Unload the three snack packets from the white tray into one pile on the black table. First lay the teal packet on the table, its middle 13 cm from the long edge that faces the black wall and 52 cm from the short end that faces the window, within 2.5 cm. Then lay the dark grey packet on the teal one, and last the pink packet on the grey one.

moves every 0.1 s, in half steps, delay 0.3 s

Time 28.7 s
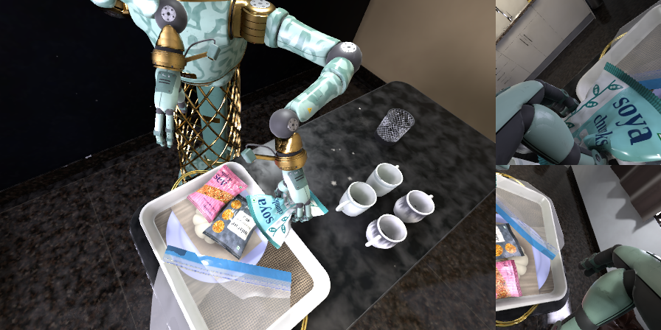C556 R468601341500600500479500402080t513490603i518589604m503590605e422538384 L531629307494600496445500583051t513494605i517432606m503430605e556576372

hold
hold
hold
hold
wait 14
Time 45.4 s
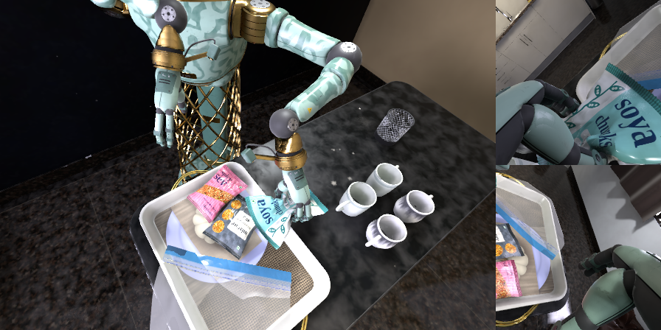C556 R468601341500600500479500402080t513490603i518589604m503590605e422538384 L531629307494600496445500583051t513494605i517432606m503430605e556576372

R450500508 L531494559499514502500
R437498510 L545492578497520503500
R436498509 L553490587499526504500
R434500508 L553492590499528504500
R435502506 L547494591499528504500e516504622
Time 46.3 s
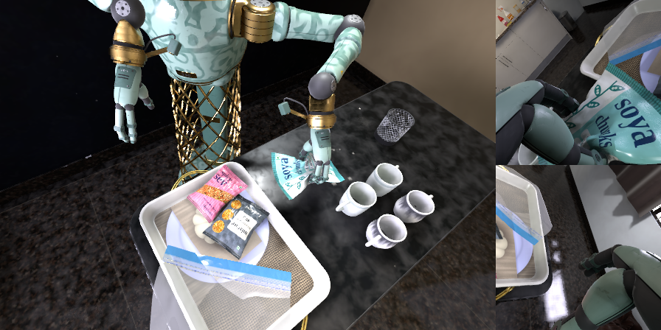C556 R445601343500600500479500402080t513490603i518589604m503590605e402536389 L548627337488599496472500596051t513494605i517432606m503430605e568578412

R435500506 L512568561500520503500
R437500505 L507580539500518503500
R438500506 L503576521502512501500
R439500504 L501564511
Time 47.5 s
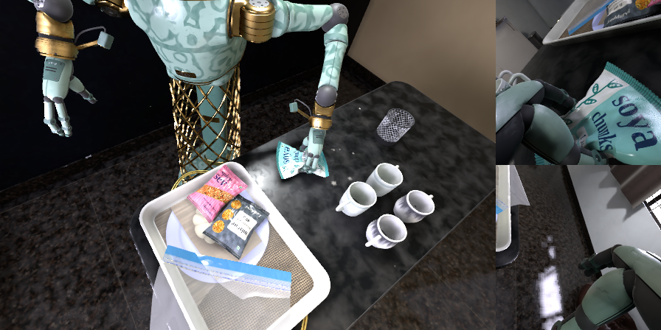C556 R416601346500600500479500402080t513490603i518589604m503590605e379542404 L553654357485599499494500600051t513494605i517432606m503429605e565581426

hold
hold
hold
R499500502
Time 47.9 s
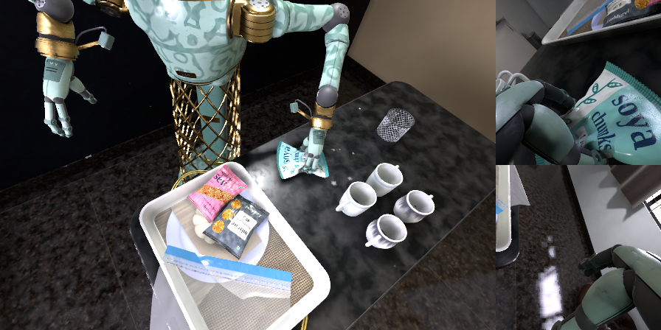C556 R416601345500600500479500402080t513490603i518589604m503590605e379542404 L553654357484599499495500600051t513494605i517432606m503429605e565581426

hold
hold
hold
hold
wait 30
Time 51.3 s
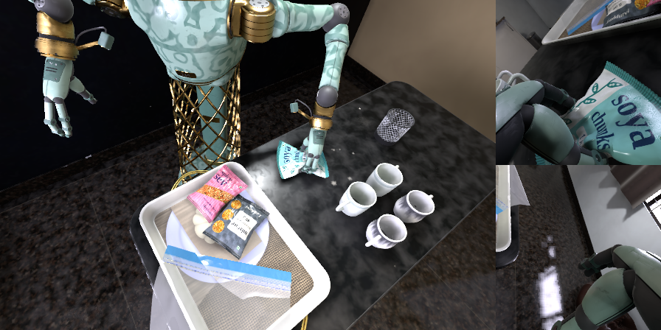C556 R416601345500600500479500402080t513490603i518589604m503590605e379542404 L553654357485599499495500600051t513494605i517432606m503429605e565581426

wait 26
Lt500499500i501500500m500499500
Lt500511500i501487498m500488499
Lt499525494i501470492m500476495
Lt501527490i500467488m500469490
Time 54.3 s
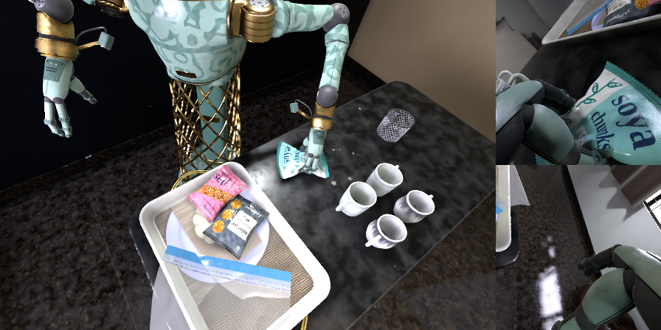C556 R416601345500600500479500402080t513490603i518589604m503590605e379542404 L553654357484599499495500600051t513494605i517432606m503429605e565581426

Lt501522489i500475489
Lt499512492m500486493
Lt499506495i500495497m500494496
hold
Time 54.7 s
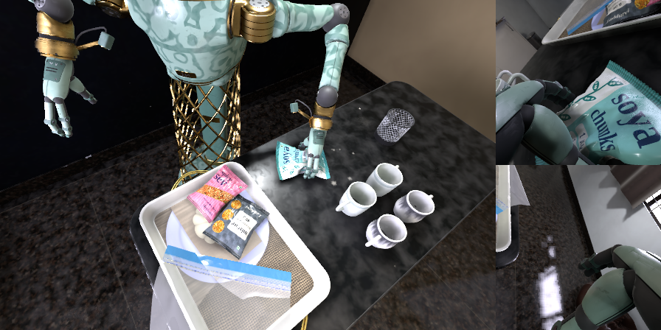C556 R416601345500600500479500402080t513490603i518589604m503590605e379542404 L553654357484599499495500600081t513523597i518398595m503399597e565581426

L499494502
L499476502
L498454499500498500500
L498434493501492498500
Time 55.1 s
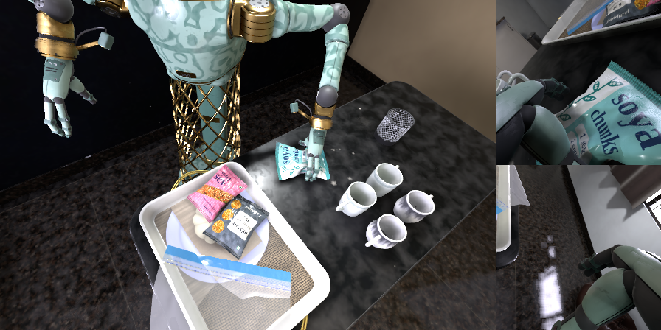C556 R416601345500600500479500402080t513490603i518589604m503590605e379542404 L553654357484599499495500600081t512528592i518393593m503393594e565581426

L494422479501486498500
L486424455500480497500
L477438434501476496500
L468460419501474496500
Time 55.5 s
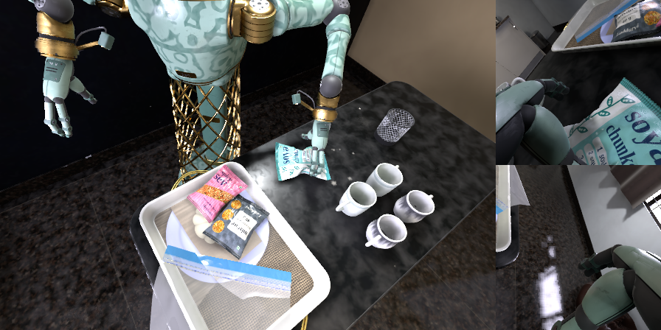C556 R416601345500600500479500402080t513490603i518589604m503590605e379542404 L552640354485599499489499599081t512529592i518393592m503393593e564577428

L460476413501472496500
L453490412501470496500
L446498417499468494500
L442500429499466494500
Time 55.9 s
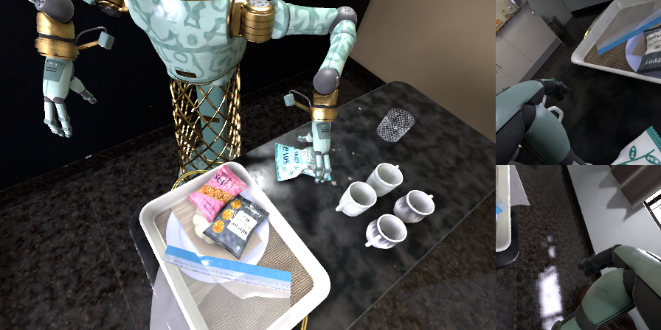C556 R416601345500600500479500402080t513490603i518589604m503590605e379542404 L547631340488599498473498596081t512529592i518393592m503393593e567579417

L437502441501464496500
L436502452501464496500
L431504464502466494500
L428506474502466494500
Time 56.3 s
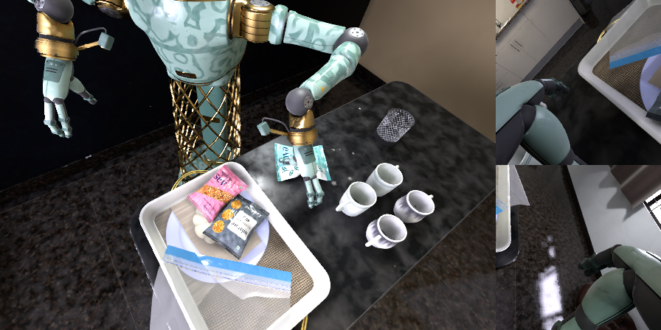C556 R416601345500600500479500402080t513490603i518589604m503590605e379542404 L534631321493600498447499585081t512529592i518393592m503393593e563576382

L423508480501468496500e418504417
L422510485501470496500e414512429
L425514487501472496500e412514443
L437514485500478497500e419514457
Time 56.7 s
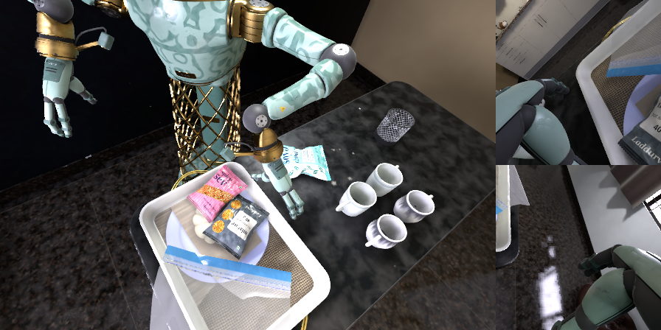C556 R416601345500600500479500402080t513490603i518589604m503590605e379542404 L519632314499600498427500569081t512529592i518393592m503393593e548575362

L455514486501486498500e438514472
L477508494500494500500
L494502501499498502500
hold
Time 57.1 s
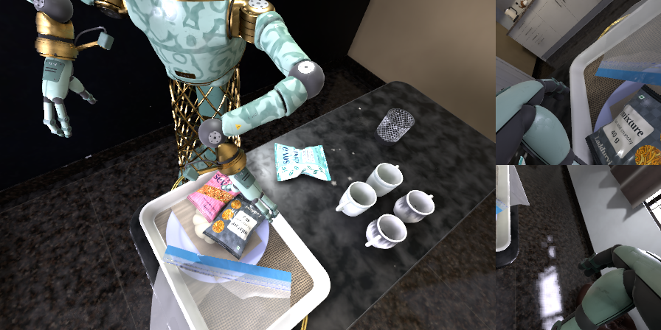C556 R416601345500600500479500402080t513490603i518589604m503590605e379542404 L505635310502600499417502555081t512529592i518393592m503393593e531578353

hold
hold
hold
L500500500
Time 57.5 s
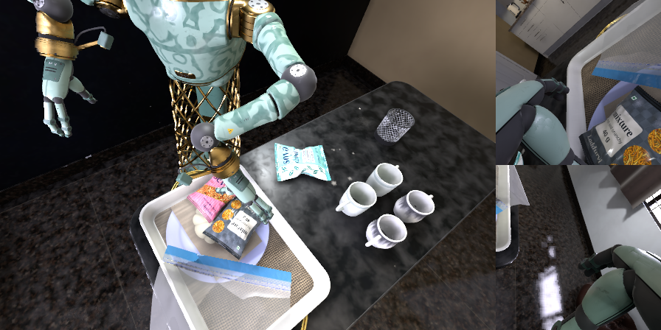C556 R416601345500600500479500402080t513490603i518589604m503590605e379542404 L505636310501600499416501554081t512529592i518393592m503393593e530578353

L502500501
hold
hold
hold
L496522499t500495503i500507505m500505504
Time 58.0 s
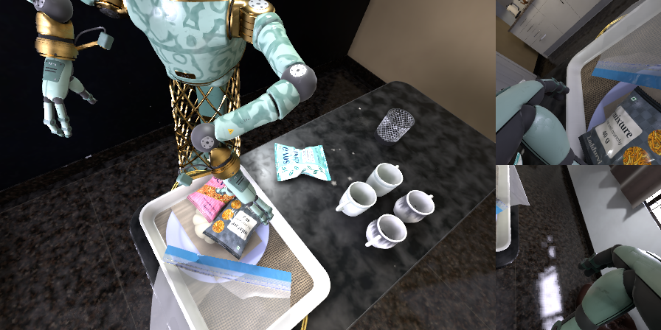C556 R416601345500600500479500402080t513490603i518589604m503590605e379542404 L505636310501600499416501554081t512529592i518393592m503393593e531578353

L489546494500502500500t500490507i500512508m500511508
L491560492500504500500t500494505i500502501m500501500
L492562494498504499500t500496502i500502500m500500499
L496556499t500500499i500504502m500504503
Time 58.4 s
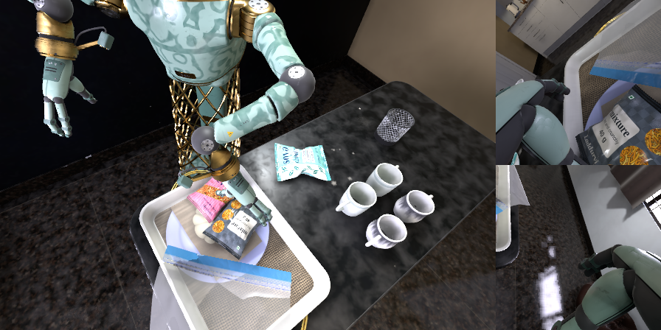C556 R416601345500600500479500402080t513490603i518589604m503590605e379542404 L504641309501600499416501555081t512524595i518399597m503397597e528580352

L499548502t500501499i500503502m500503503
L500536503t500499501i500502502m500504503
L500524503t500497502i500502502m500503502e490522502
L500512503
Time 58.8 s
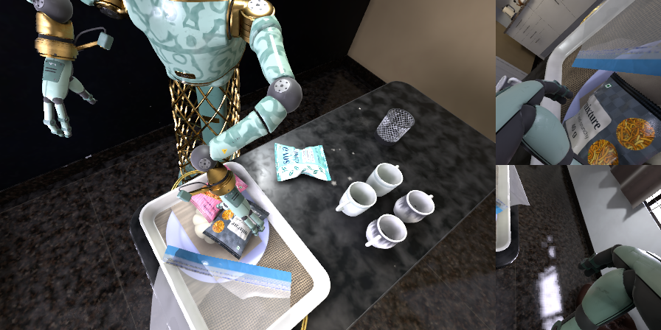C556 R416601345500600500479500402080t513490603i518589604m503590605e379542404 L503652308502600499417502556081t513521597i518402598m503400599e525585352

Li500501500m500501500
Li500501500m500501500
Li500502501
Lt501495502i500504502m500502501
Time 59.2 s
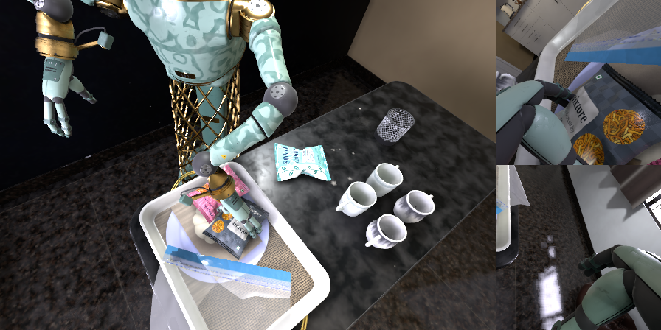C556 R416601345500600500479500402080t513490603i518589604m503590605e379542404 L503657308501600499417502556081t512519598i518404600m503403601e523589352

Lt501491503i500507502m500504501
Lt501499501i500498500m500499500
Li500496499m500498500
Lt500500501i500497499m500499500
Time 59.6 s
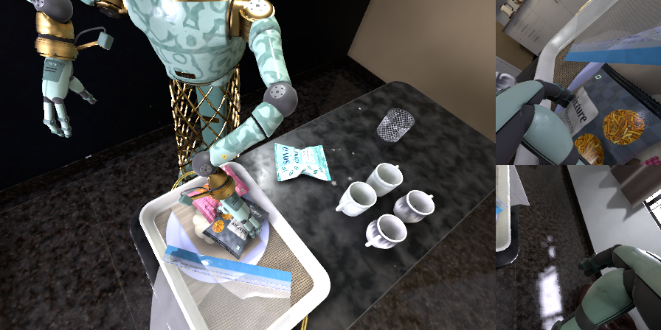C556 R416601345500600500479500402080t513490603i518589604m503590605e379542404 L502657308501600499417502556081t512516599i518408602m503406602e523589352

Lt500494502i500504501m500503501
Lt500493502
Lt500496501i500502501
Lt500499500
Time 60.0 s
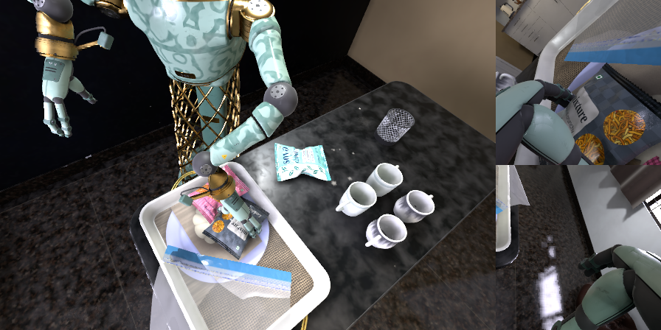C556 R416601345500600500479500402080t513490603i518589604m503590605e379542404 L503657308501600499417502556081t512516600i518406601m503405602e523589352

Li500499500
Lt501501500
Lm500499500
hold
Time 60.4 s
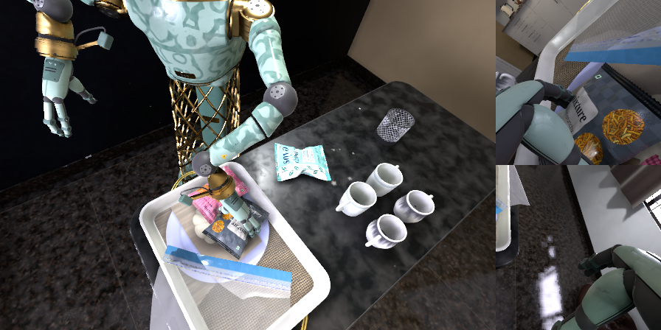C556 R416601345500600500479500402080t513490603i518589604m503590605e379542404 L502657308501600499417502556081t512513601i518407602m503407603e523589352

hold
L502498501
L503496503t500496502i500502501m500502501
L503496503t500492502i500505501m500503501
L500496503t500489503i500506502m500504501
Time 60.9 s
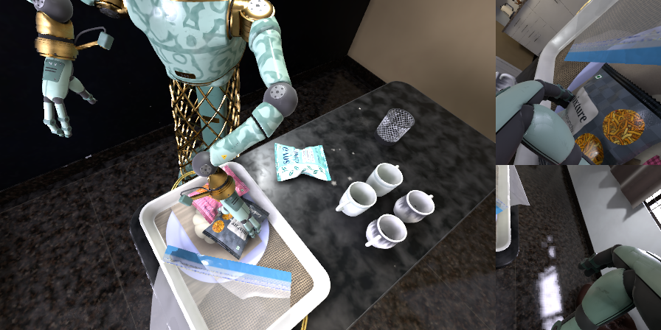C556 R416601345500600500479500402080t513490603i518589604m503590605e379542404 L503657308502600499417502556081t513515601i518407602m503406603e523589352

L500496503501500498500i500505502m500503501
hold
L502498501500500500500t500495501i500503501m500502501
Lt500493502i500505502m500504502
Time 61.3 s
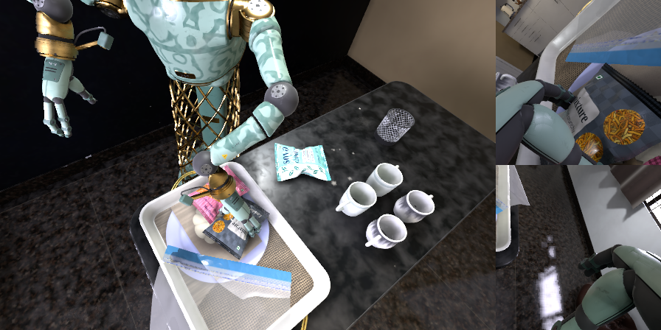C556 R416601345500600500479500402080t513490603i518589604m503590605e379542404 L503656308502600499417502556081t513508603i518411603m504410604e524588352

Lt500493503i500506503m500505502
L500496503
L504484501t500491502i500507502m500507500
L508470499i500506501
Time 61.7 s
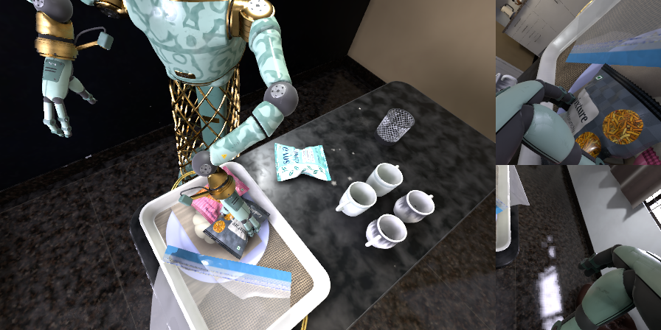C556 R416601345500600500479500402080t513490603i518589604m503590605e379542404 L503656308502600499417502556078t513504604i518414605m504412605e524588352

L514454501
L521440507
L526432516t500495500i500502500
L528432526e543468514
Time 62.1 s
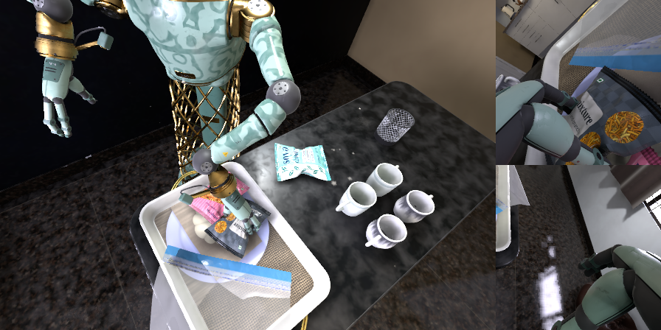C556 R416601345500600500479500402080t513490603i518589604m503590605e379542404 L504651307502600499417502556066t512499606i518421607m504419606e526585352

L527440530i500503500m500502500e537480515
L524452528t500497500e531482513
L514472517i500503500m500502500
Lt500497500i500503500
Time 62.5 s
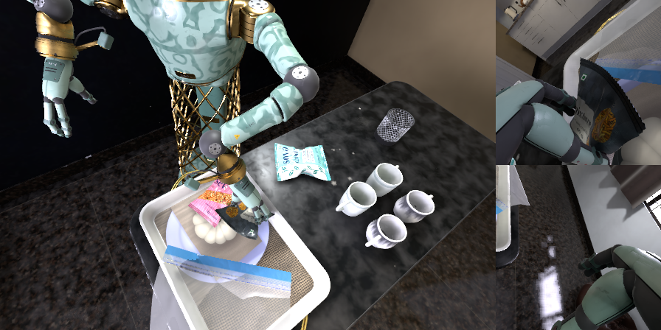C556 R416601345500600500479500402080t513490603i518589604m503590605e379542404 L509637311502600499417502556062t512495606i518422607m504420606e536577355

Lt500497500i500503500
Lt500497500i500503500m500501500
Lt500497500m500502500
Li500502500
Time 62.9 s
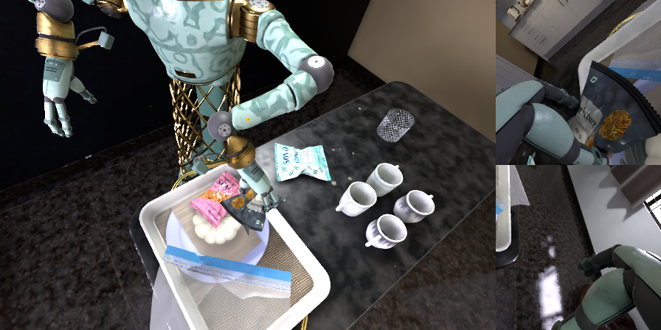C556 R416601345500600500479500402080t513490603i518589604m503590605e379542404 L512632313502600499417502556058t512494606i518424607m504422606e538576356

Lt500507498i500498498
Lt500507498
Lt500509498i500495499
Lt500501500i500500501m500502500
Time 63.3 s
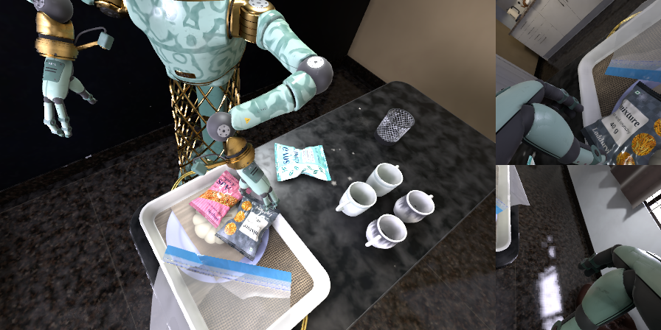C556 R416601345500600500479500402080t513490603i518589604m503590605e379542404 L512632313502600499417502556053t513491606i518427607m504424606e538576356

L498506496500498500500t500503500i500497500m500497499
L496514486t500511498i500489498m500487498
L494516482499496502500t500518495i500482495m500481496
L493514484t500516495i500485495m500484496
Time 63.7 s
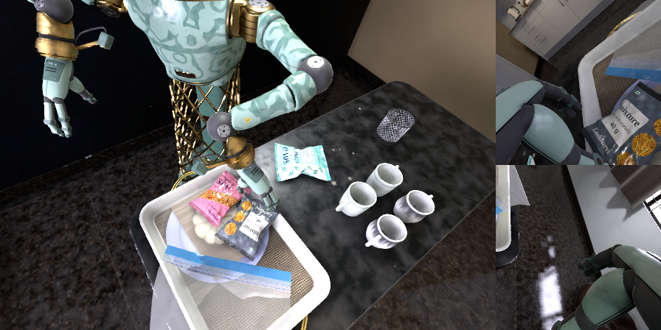C556 R416601345500600500479500402080t513490603i518589604m503590605e379542404 L512632313502600499417502556063t512499604i518423605m504424606e538576356

L495510493m500491498
hold
L500498503i500499500
hold
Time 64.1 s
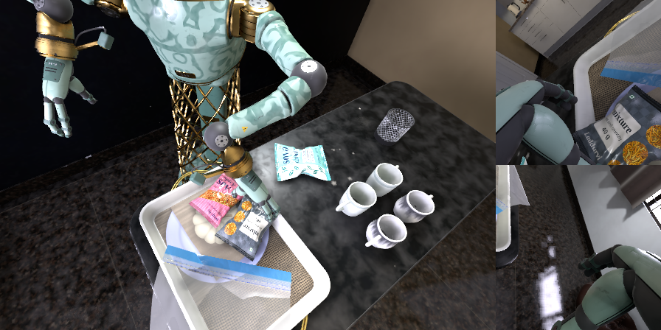C556 R416601345500600500479500402080t513490603i518589604m503590605e379542404 L511635309501600499416501554081t512515600i518406601m504406602e535577354

hold
hold
L501524496
L500548490
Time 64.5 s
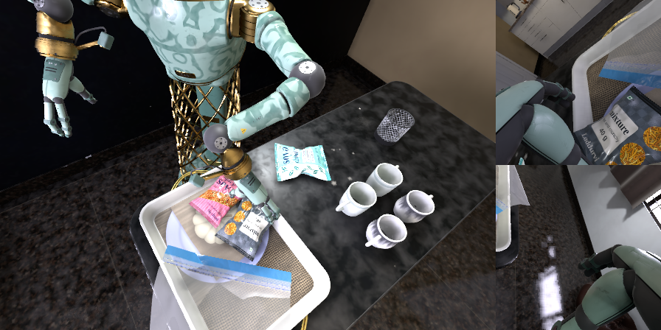C556 R416601345500600500479500402080t513490603i518589604m503590605e379542404 L511635309501600499416502554081t512517599i518404600m504404602e535577354

L500560490
L502564491
L503558497
L502548501
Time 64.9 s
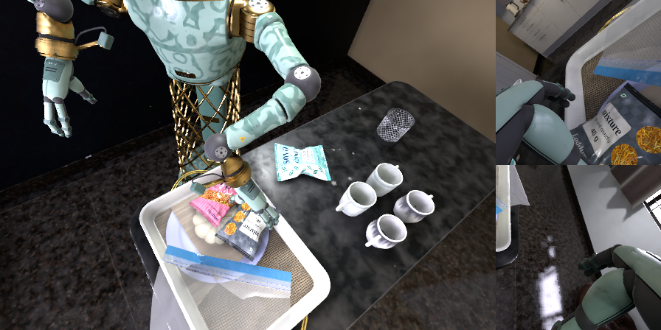C556 R416601345500600500479500402080t513490603i518589604m503590605e379542404 L511644307501600499416501554081t512517599i518405601m504404602e532581353

L500536503e489526501
L500526503e489524501
L500512503
L500502503
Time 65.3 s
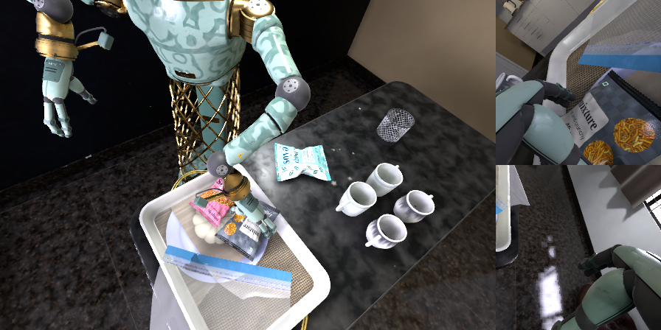C556 R416601345500600500479500402080t513490603i518589604m503590605e379542404 L511655306501600499416502554081t512517599i518405601m504404602e529587353

hold
hold
L500496503t500493504i500508504m500509503
L499494504498502499500t500489505i500511505m500513503
L501494506t500489505i500511504m500512503
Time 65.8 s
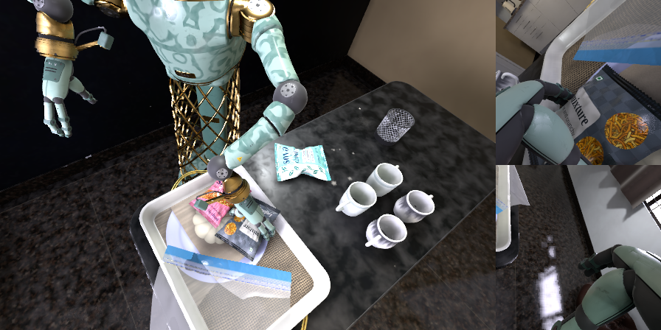C556 R416601345500600500479500402080t513490603i518589604m503590605e379542404 L511657306501600499416502554081t512518599i518405601m504404602e529588353

L502496504t500488502i500510501m500509501
Lt500490501i500512500m500512500
L499498502t501489501i500510500m500510500
Lt501490500m500505500
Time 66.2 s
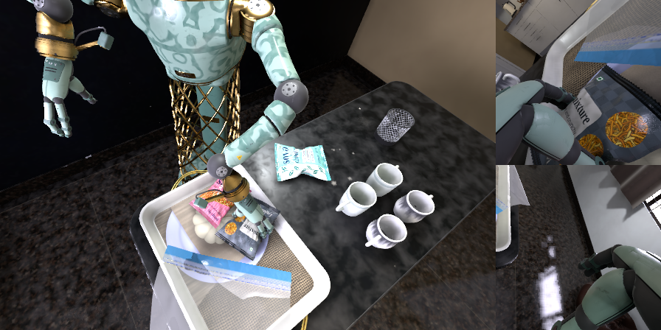C556 R416601345500600500479500402080t513490603i518589604m503590605e379542404 L511656306502600498417502555078t512508604i518417605m504417605e529588353

L500498503t500496499i500502500
Lt500499500i500506500m500503500
Lt500494501i500510500m500506500
L500498503t500490501i500511500m500507500
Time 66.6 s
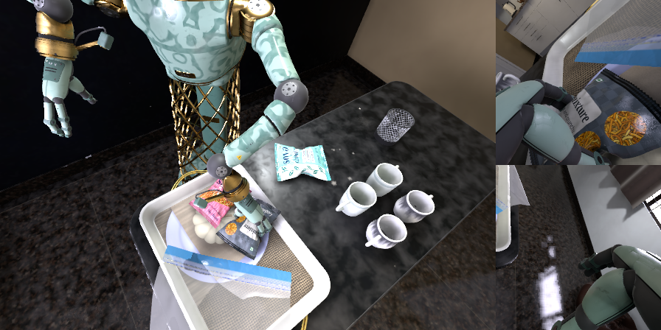C556 R416601345500600500479500402080t513490603i518589604m503590605e379542404 L511656306502600498417502555061t513498605i518425605m504425605e529588353

hold
L500498503t500491500i500506500m500504500
Li500505499m500504499
L500498503t500496499
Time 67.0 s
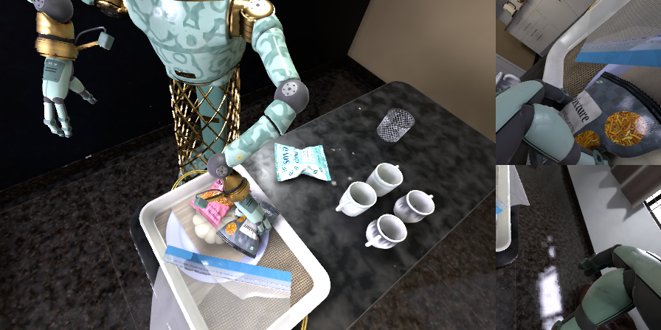C556 R416601345500600500479500402080t513490603i518589604m503590605e379542404 L511656306502600498417502555049t513494605i518433605m504431605e529588353

Lt500498499i500503500m500503500
L500498503m500503500
L500496503i500503500
L500484503i500503500m500503500
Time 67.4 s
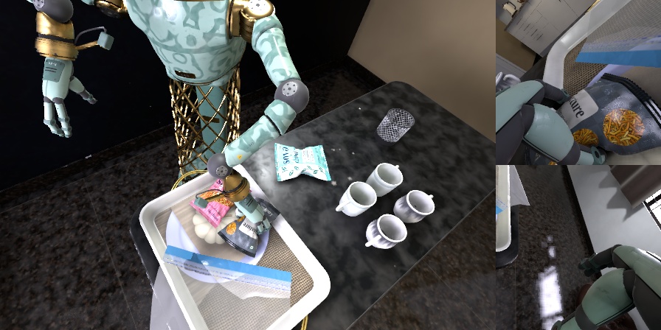C556 R416601345500600500479500402080t513490603i518589604m503590605e379542404 L511656306502600498417502555043t513491605i518437604m504434605e529588353

L500470503t500499500
L501452506
L505440509
L513432519
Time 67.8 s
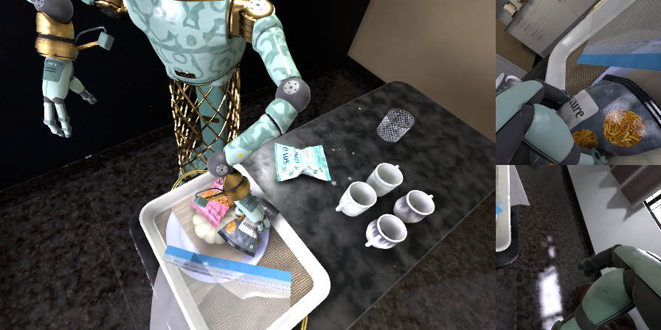C556 R416601345500600500479500402080t513490603i518589604m503590605e379542404 L511652306502600498417502555042t513492604i518438605m504437605e530586353

L520432527
L521440531e534476515
L523452529e530486517
L515472520
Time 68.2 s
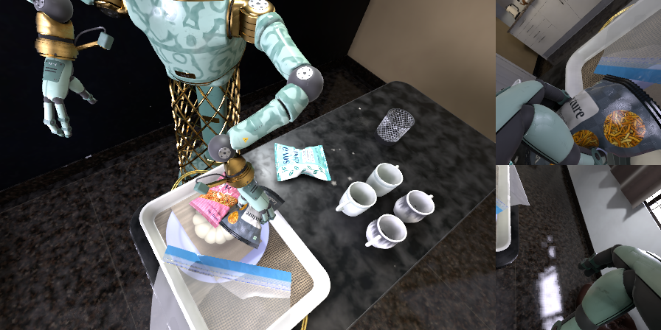C556 R416601345500600500479500402080t513490603i518589604m503590605e379542404 L514638309502600498417502555042t513492604i518438605m504437605e537578355

L504490508
hold
Li500501500
hold
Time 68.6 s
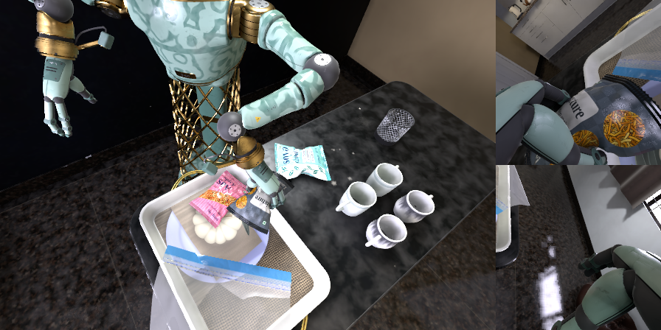C556 R416601345500600500479500402080t513490603i518589604m503590605e379542404 L517632313501600498417502555042t513492604i518438605m504437605e542576358

hold
hold
hold
hold
hold
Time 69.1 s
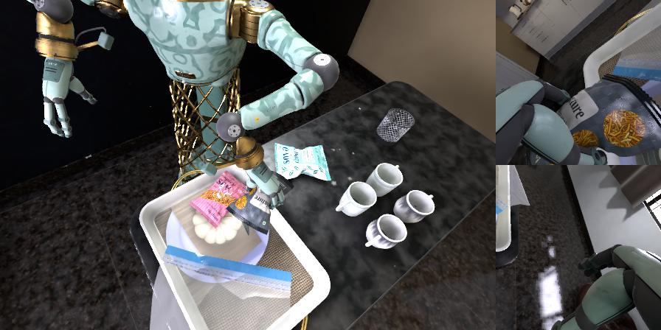C556 R416601345500600500479500402080t513490603i518589604m503590605e379542404 L517632313502600498417502555042t513492604i518438605m504437605e542575358

hold
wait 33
L530494514502512501500
L558490527500526503500
L572490528499532504500
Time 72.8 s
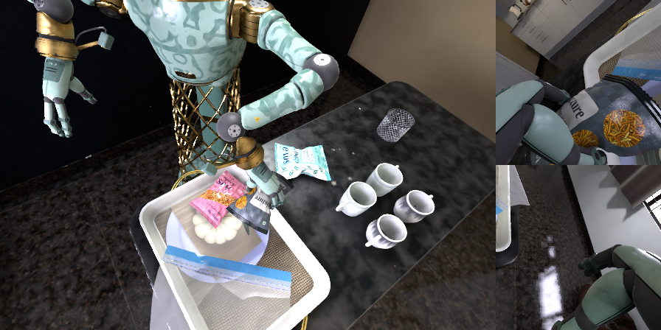C556 R416601345500600500479500402080t513490603i518589604m503590605e379542404 L517632313502600498417502555042t513492604i518438605m504437605e542575358

L573490524497536503500
L566490526499536502500
L557492531500536503500
L550492543500538503500
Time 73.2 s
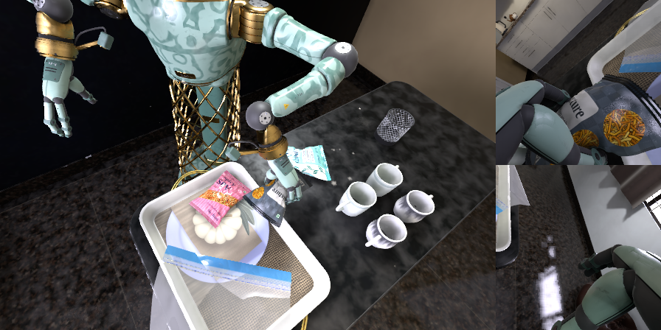C556 R416601346500600500479500402080t513490603i518589604m503590605e379542404 L531630318499600498431501573042t513492604i518438605m504437605e557575373

L545492558499538502500
L543494577499536502500e523520620
L539498591500536503500e508514629
L534512598500534503500
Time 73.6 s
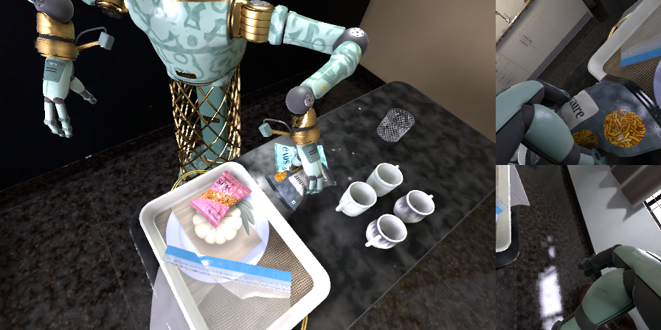C556 R416601345500600500479500402080t513490603i518589604m503590605e379543404 L543628327496600498454500589042t513492604i518438605m504437605e567578394

L527528600500532503500
L517548589500530503500
L508564572502528501500
L504568545502520501500
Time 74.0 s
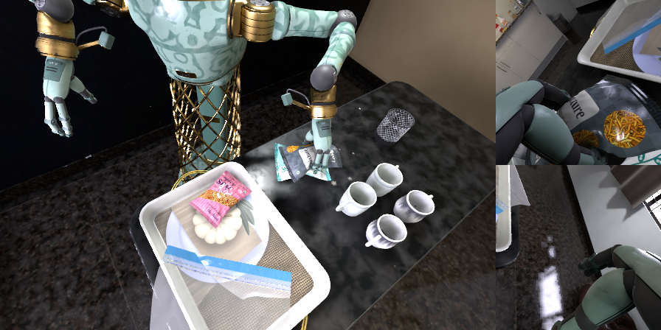C556 R416601346500600500479500402080t513490603i518589604m503590605e379542404 L550631347493600498479500598042t513492604i518438605m504437605e566581423

L502566523500512500500
L502554510
L501538506
L499518504
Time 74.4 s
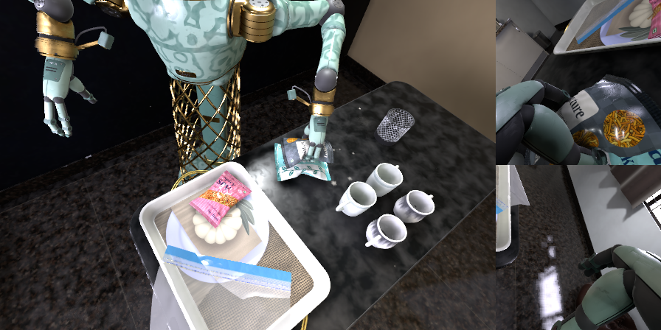C556 R416601345500600500479500402080t513490603i518589604m503590605e379542404 L552643357492600499493500600042t513492604i518438605m504437605e563580431

hold
hold
L499500502
hold
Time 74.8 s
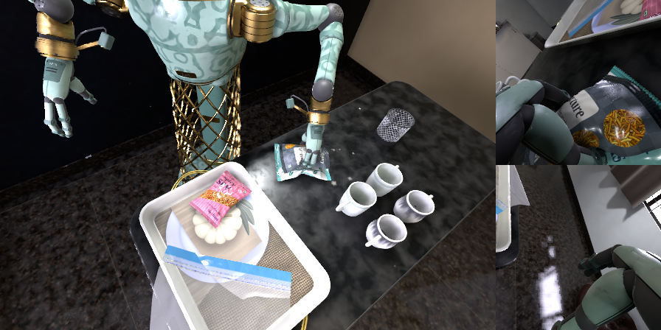C556 R416601345500600500479500402080t513490603i518589604m503590605e379542404 L552650358492600500495500600042t513492604i518438605m504437605e563583431

hold
hold
hold
hold
hold
